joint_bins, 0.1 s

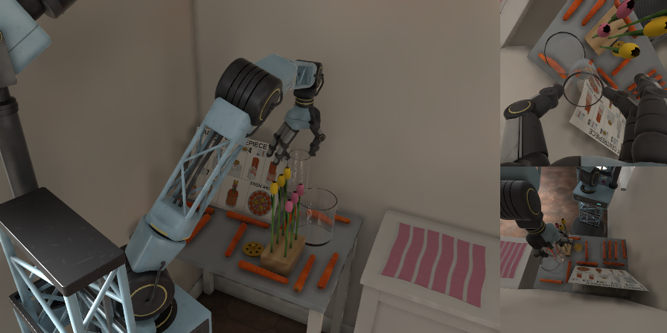R joints 20 32 39 83 -20 73 -129, 771 74 1085, 0 0 -100, -87 50 1, 70, tips 0 -48 176, 30 97 176, 0 45 178, -30 97 176. Torso joints 414. Base. Camera -316 -678 1806, 64 57 -51, 68 -74 2

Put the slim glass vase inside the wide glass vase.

130 131 127 124 127 129 124 92 128 128 128 128 128 128 128 128 128 128 128 128 128 128 128 128
